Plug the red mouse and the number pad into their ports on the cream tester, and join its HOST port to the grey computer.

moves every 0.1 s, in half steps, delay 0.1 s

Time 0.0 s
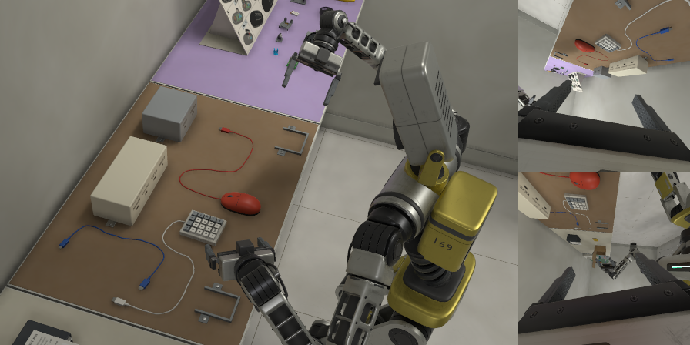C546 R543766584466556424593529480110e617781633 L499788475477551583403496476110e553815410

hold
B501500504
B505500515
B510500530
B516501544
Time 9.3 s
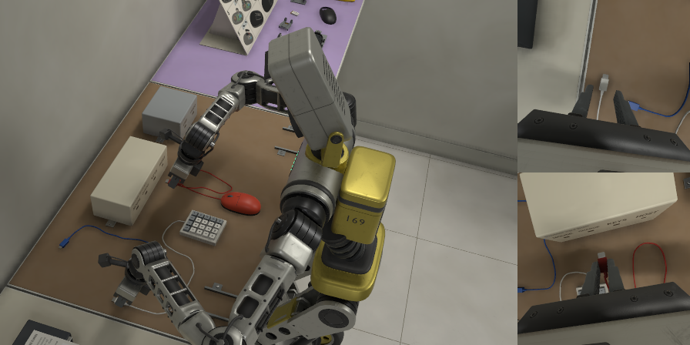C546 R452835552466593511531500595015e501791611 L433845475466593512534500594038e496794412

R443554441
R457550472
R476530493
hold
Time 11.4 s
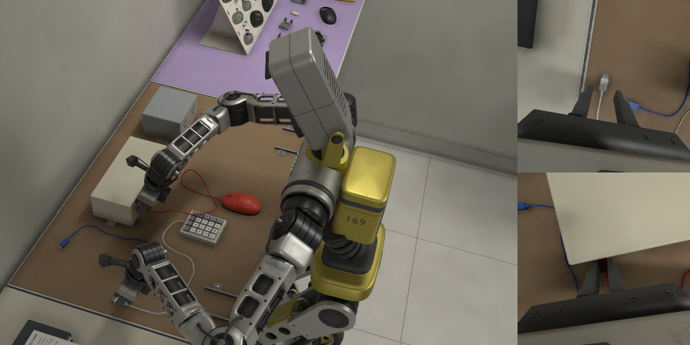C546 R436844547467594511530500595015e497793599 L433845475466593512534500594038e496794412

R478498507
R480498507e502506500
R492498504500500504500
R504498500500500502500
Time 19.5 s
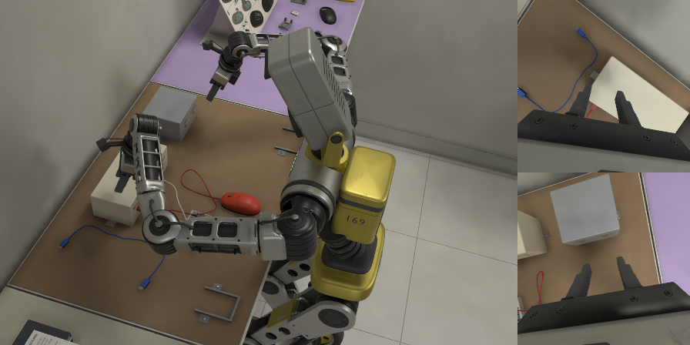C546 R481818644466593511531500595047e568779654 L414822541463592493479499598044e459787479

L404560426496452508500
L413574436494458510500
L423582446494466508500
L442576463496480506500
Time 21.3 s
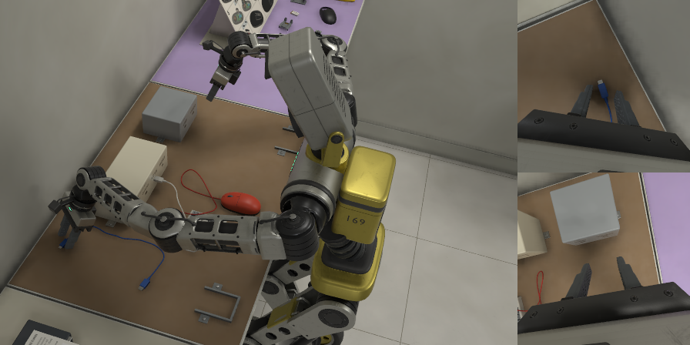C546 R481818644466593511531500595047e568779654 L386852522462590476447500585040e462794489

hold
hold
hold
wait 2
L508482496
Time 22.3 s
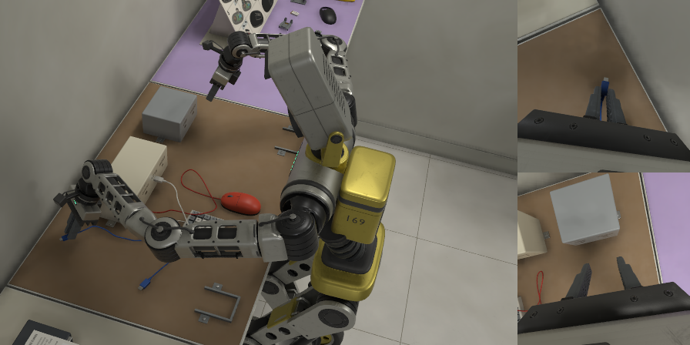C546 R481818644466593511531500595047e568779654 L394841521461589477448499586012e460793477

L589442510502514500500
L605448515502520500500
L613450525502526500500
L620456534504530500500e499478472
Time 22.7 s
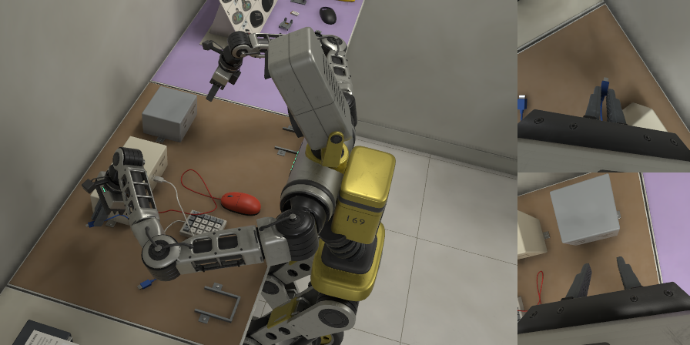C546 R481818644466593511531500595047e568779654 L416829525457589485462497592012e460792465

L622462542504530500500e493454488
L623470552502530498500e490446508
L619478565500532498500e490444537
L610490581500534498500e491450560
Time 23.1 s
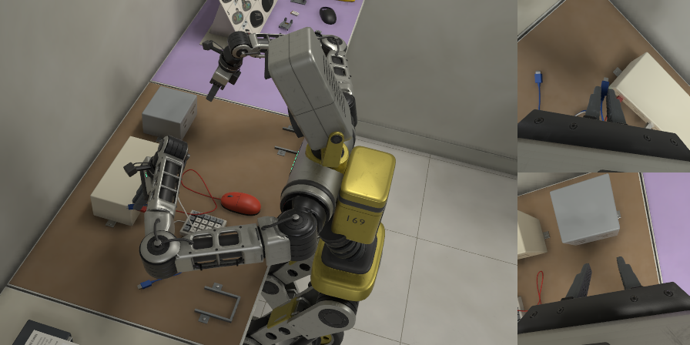C546 R481818644466593511531500595047e568779654 L441823536454589497484495599012e459782466

L600500593500534498500e494456580
L585510606500534498500
L568520617498534498500
L542534624496536498500
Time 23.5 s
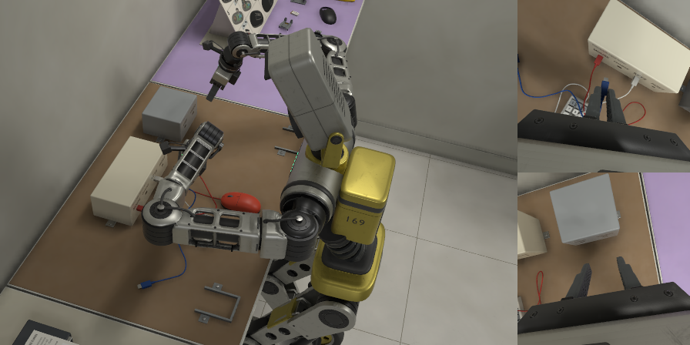C546 R481818644466593511531500595047e568780654 L460824557455589507508497600012e459777486

L520546625496534498500
L495558618498528500500
L477566607500520500500
L468562578500512500500
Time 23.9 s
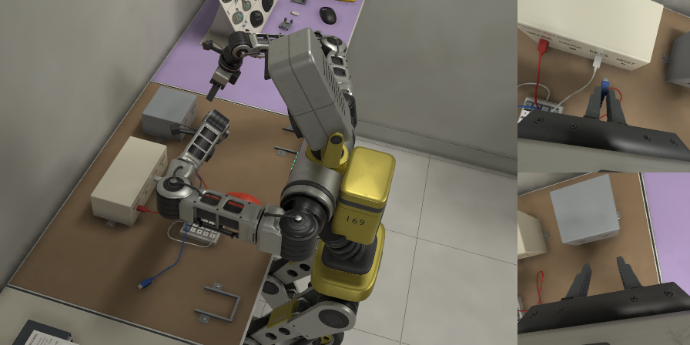C546 R481818644466593511531500595047e568780654 L460836583458590513528499596012e465782506

L468552546
L479530521
L490512506
L496502500
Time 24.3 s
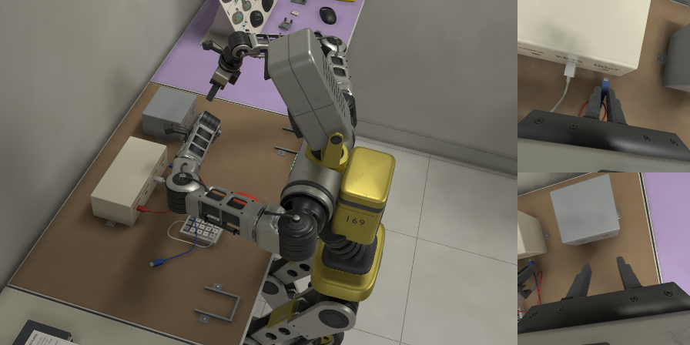C546 R481818644466593511531500595047e568780654 L456843589458590514530499595012e468785510

hold
hold
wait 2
L496500498498500496500
L494500496498500490500
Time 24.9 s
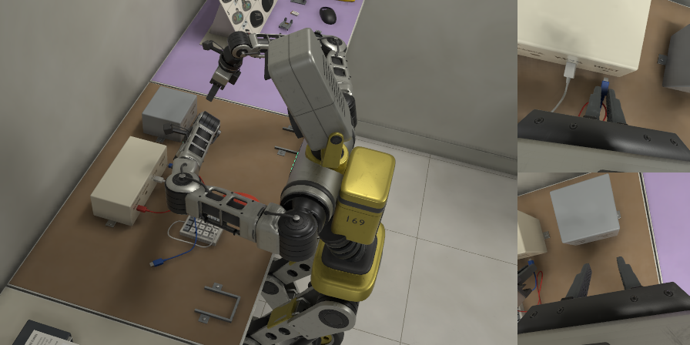C546 R481818644466593511531500595047e568780654 L456843589458590514530499595012e468785510

L492502496497500488500
L492502498498502490500
L494500500498502494500
L494500500498500498500
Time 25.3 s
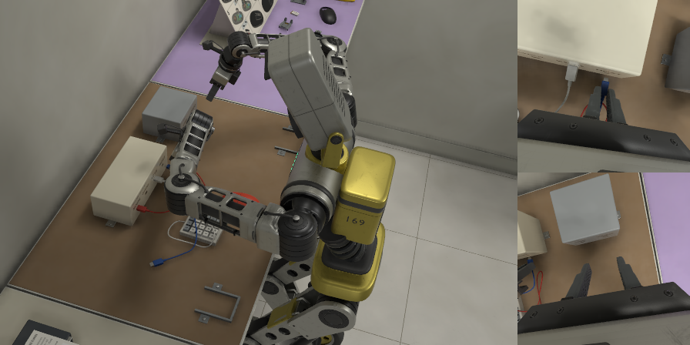C546 R481818644466593511531500595047e568780654 L454843588465593512531499595012e468785510

L490500502
L482500505
L478500507
L474500507502500504500
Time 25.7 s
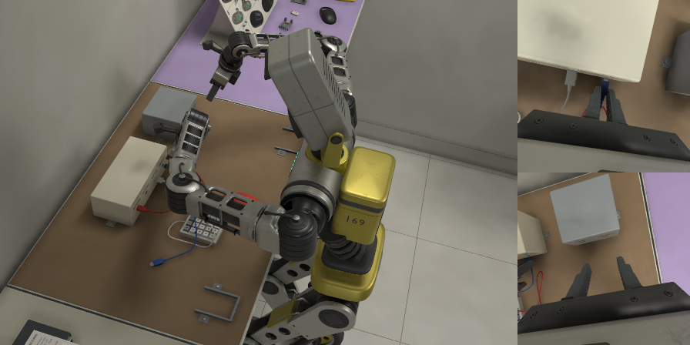C546 R481818644466593511531500595047e568780654 L452844589467594511531500595012e469785511

L472500507
hold
hold
hold
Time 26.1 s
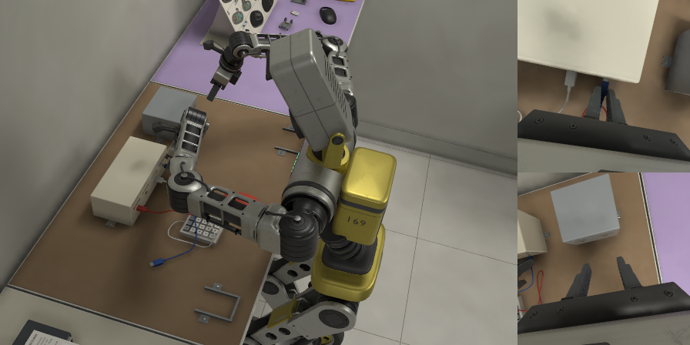C546 R481817644466593511531500595047e568780654 L452843589468594511531500595012e469785511

L486502503
L500502498
L514502495502498504500
L524502493
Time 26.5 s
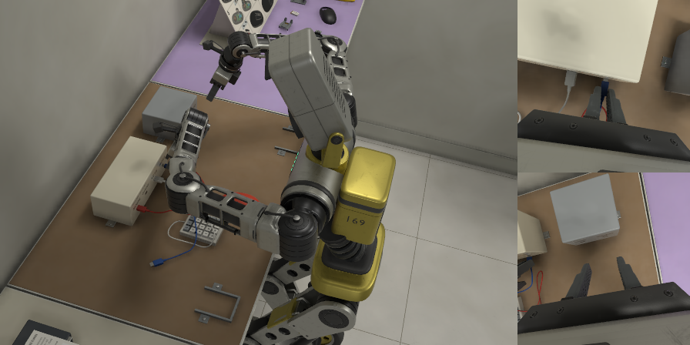C546 R480818644466593511531500595047e568780654 L452843589465593512531499595012e468785510

L520500495
hold
hold
L500500500
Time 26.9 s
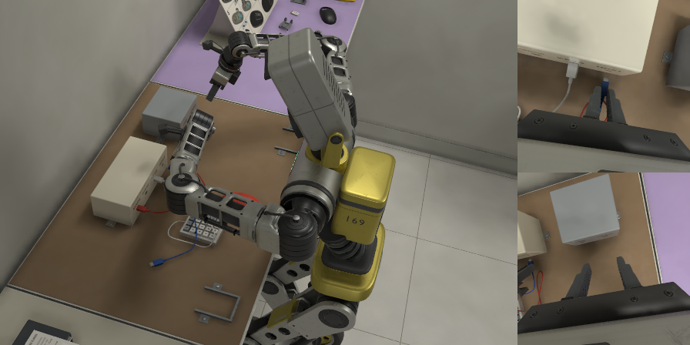C546 R481818644466593511531500595047e568780654 L456844588465593512530499595012e468785510

hold
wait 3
L498500500502502506500
L496500500505502514500
L496498502507502516500
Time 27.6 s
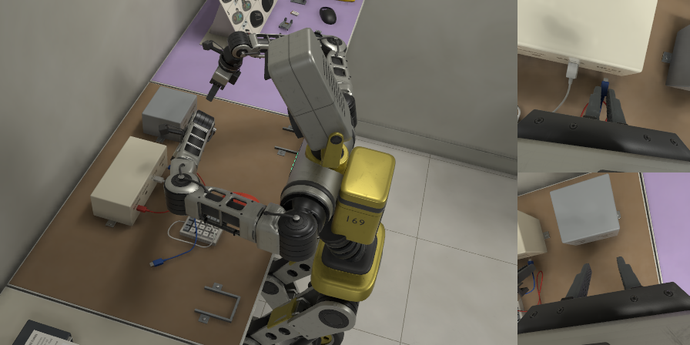C546 R481818644466593511531500595047e568780654 L455844588461591514531499595012e468785509

L496498502507502514500
L494500502504500508500
L494500500
L490500502
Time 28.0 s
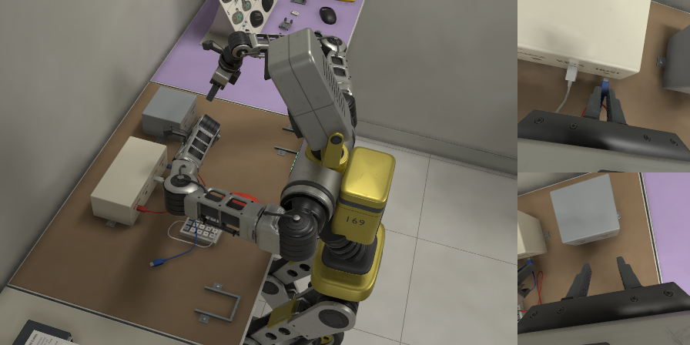C546 R481818644466593511531500595047e568780654 L454843588456588517532498595012e467785508

L484500505
L478500507500500502500
L478500507
L480500505500500504500
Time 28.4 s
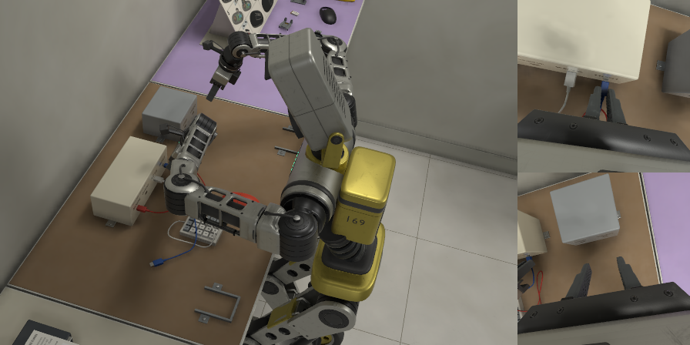C546 R481817644466593511531500595047e568780654 L452843589456588516532499595012e468785509

hold
hold
L476502507
L468502509504500506500
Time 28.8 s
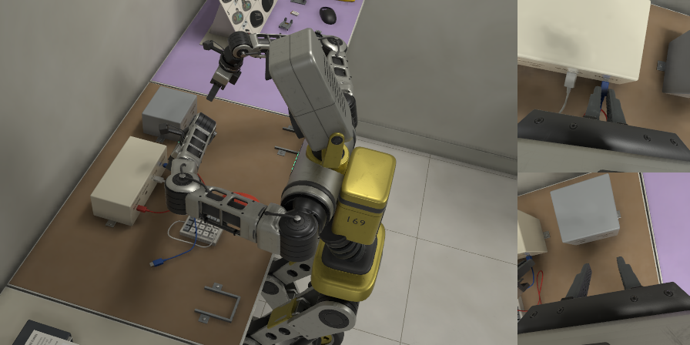C546 R481817644466593511531500595047e568780654 L452843589456589516532499595012e468785510

hold
L478500505
L490500502502500504500
L502500498e498506492
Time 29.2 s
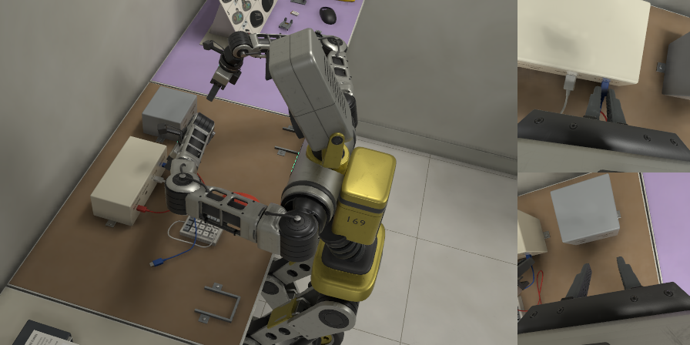C546 R481818644466593511531500595047e568780654 L451843589456588516532499595012e468785509

L506500498502500502500
hold
hold
L506500498498500500519
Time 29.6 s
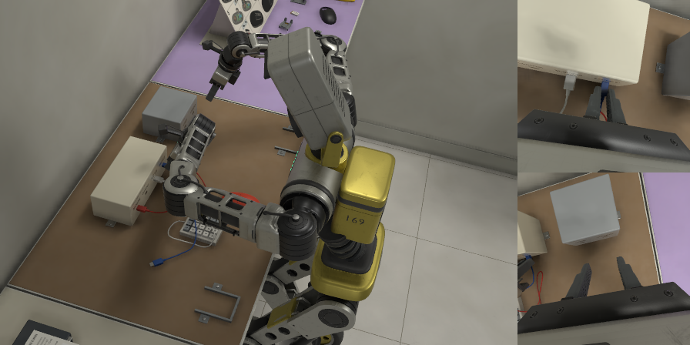C546 R480818644466593511531500595047e568780654 L451843589455588517532498595012e467786509

hold
hold
L500500500
R498500496500498500500 L500496498
R495502470500492500500 L508474490
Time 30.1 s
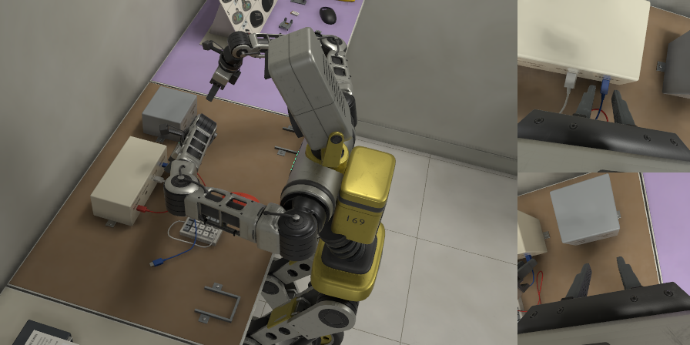C546 R481818644466593511530500595047e568780654 L452843589455588516532499595031e468785509

R491504438500486502500 L515450475
R486506405500478504500 L513434445
R480508381500474504500 L506430416
R478512369500474502500e432510493 L495438394
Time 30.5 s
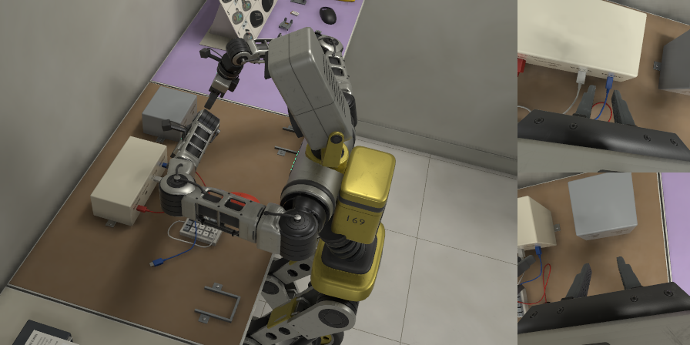C546 R477819625463593506516500599047e561782654 L454830578455588517532499595031e462778499

R478512369500474502500e421510488 L487450384500500498500
R478512371500476504500e415520480 L480462379
R480514371500478504491e407520470 L478472377500500500519
R478514371500480504500e402518463 L474478375
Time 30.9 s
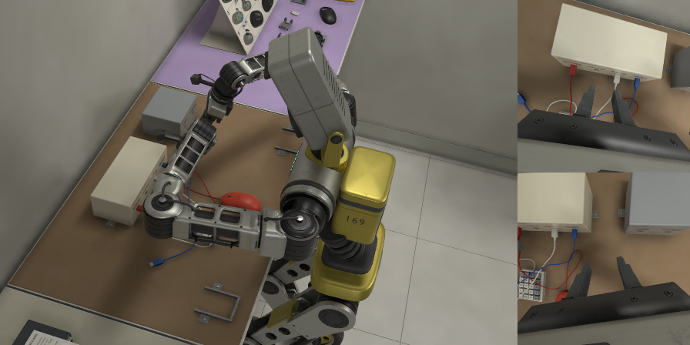C546 R473821601460592500500500600047e543785649 L451822556455588517532498595031e458773473

R478514371500480502500e400518453 L472482375
R478516373500480502500e401522441 L470486375498498498500
R478518373498480502500 L468490375
R478520373498480502500 L468492375
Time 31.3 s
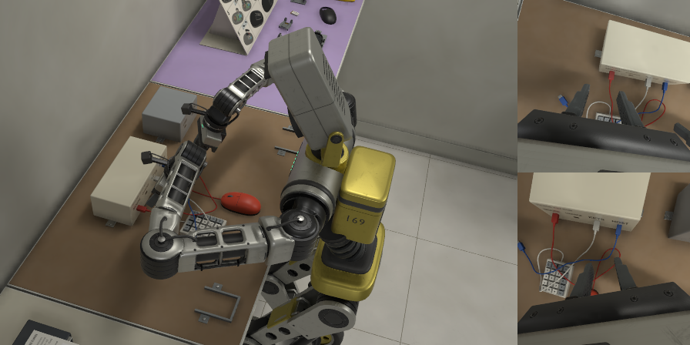C546 R468825573459591494485500599038e521789637 L445818529455588517532498595050e464773445

R478520371498480504500 L466492377
R478522371498480504500 L466496377
R478526373498478504500 L467498383
R476530375498476502500 L472500405
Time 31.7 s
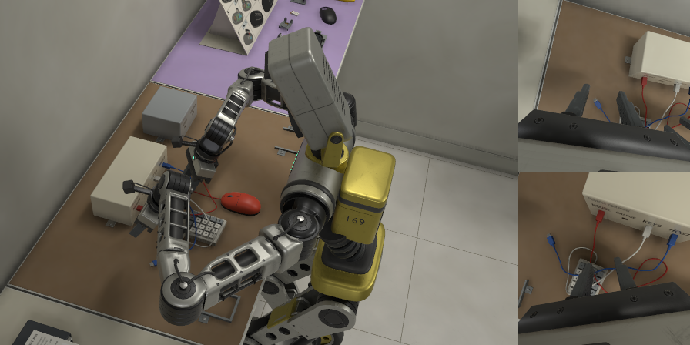C546 R463830542459590486469500595038e505792618 L437817500455588517532498595050e480774421

R474532377498478502500 L479502431
R472540381498480504500e467524401 L488502465
R473548389498484504500 L497500488
R476550419
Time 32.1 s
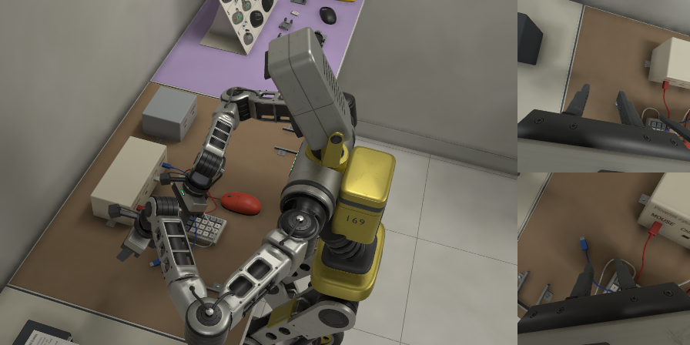C546 R458837519459589481456500590038e498797597 L434817491456588517532498595050e486775415

R480546451500496500500 L500500500
R487528481500498500500
R496510496
hold
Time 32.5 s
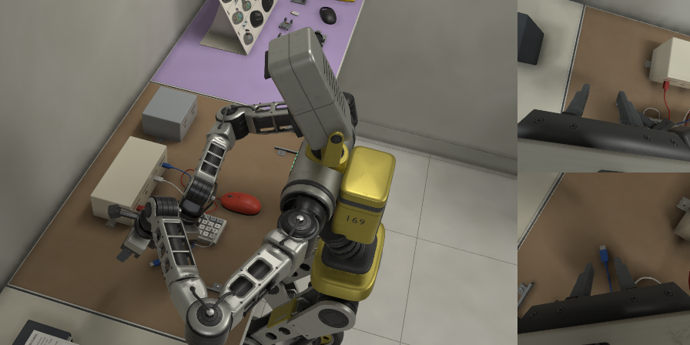C546 R454845510460589479454500589038e497799590 L434817491455588516532498595050e486775415

hold
R498500500
hold
R500500500
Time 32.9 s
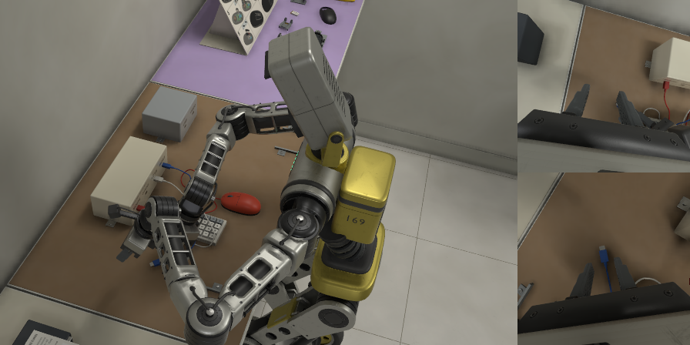C546 R454845510460589479454500589038e497799590 L434817491455588516532498595050e486775415

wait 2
R490518496500500500496
R482536491
R482540491
R488530493
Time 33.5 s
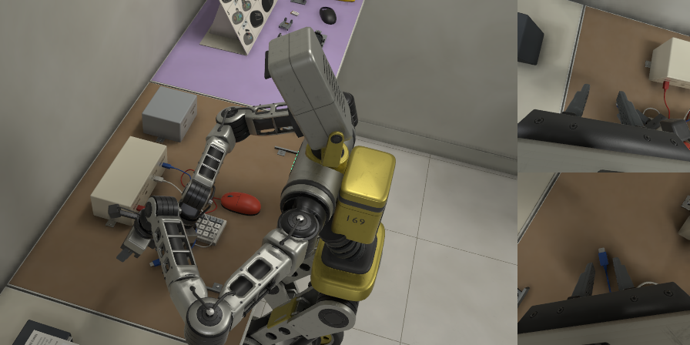C546 R452850509460589479454500589034e497801588 L434817491455588516532498595050e486775415

R494516496
R498506498
hold
R498502500500500500466
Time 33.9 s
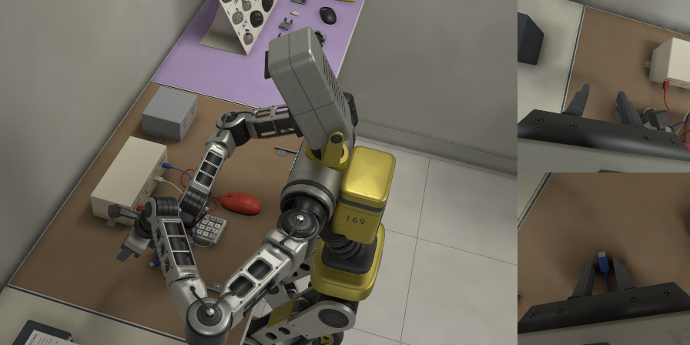C546 R451853508460589479454500589033e498802587 L434817491455588516532498595050e486775415

hold
hold
hold
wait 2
R500474508
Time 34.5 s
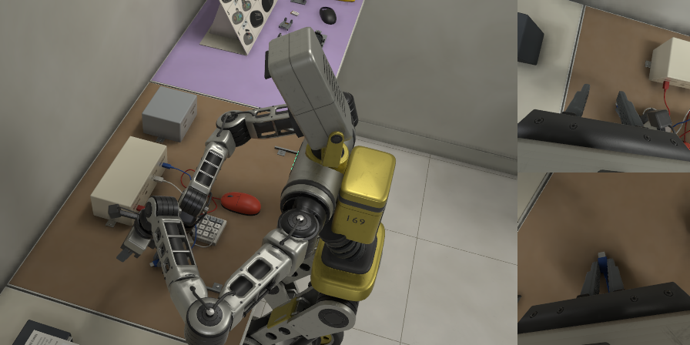C546 R451853508460589479454500589015e498802587 L434817491455588516532498595050e486775415

R505444522500502500500
R512424551500508500500e498472550
R520424581500514500500e507476574
R525436603500520500500
